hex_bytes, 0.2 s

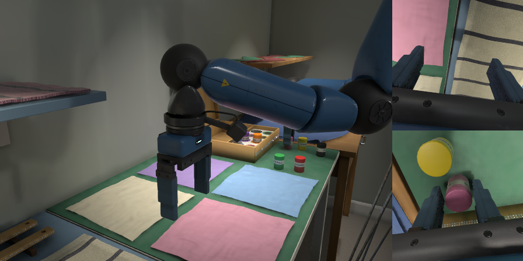R 382 390 1206, 0 100 0, -52 0 -86, 44. L -18 260 481, 0 100 0, -52 0 -85, 94. Base. Camera 426, 0 27 96, 100 1 0

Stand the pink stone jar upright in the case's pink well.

7FD7FF805800800800904800800800800800800000800800800
